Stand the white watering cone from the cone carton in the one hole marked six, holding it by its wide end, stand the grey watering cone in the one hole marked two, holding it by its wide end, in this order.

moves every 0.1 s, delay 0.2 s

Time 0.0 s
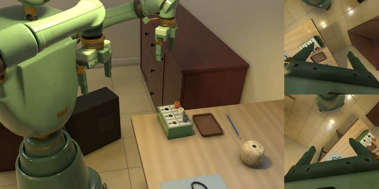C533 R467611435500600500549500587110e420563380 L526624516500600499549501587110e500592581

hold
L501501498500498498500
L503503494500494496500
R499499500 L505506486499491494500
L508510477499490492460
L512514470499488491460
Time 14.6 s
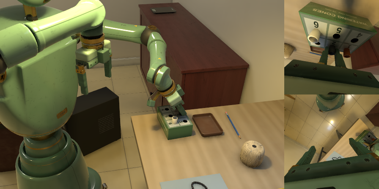C533 R467611435500600500549500587110e420563380 L543667474549587512476500597036e512611539

hold
L499495501
L499488501
L500476500
L499465500500500500540
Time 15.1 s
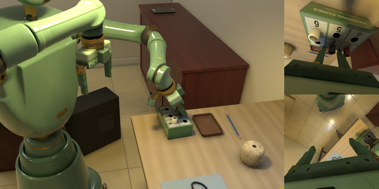C533 R467611435500600500549500587110e420563380 L543665474548587512476500597036e512610539

L495458503500500500540
L489457506500500500540
L483462510500500500534
L479471513
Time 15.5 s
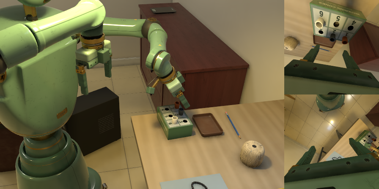C533 R467611435500600500549500587110e420563380 L541649475549587512476500597088e512600541

L482481511
L488489507
L494495503
hold
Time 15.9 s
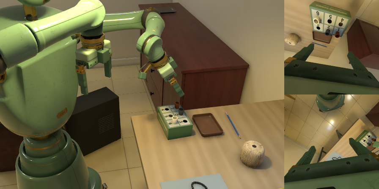C533 R467611435500600500549500587110e420563380 L534640480549586512476500597110e512593545

hold
hold
hold
hold
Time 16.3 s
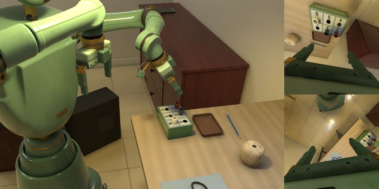C533 R467611435500600500549500587110e420563380 L534640480549587512476500597110e512592545

hold
hold
hold
hold
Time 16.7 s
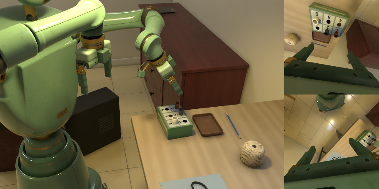C533 R467611435500600500549500587110e420563380 L534640480549587512476500597110e512592545

done
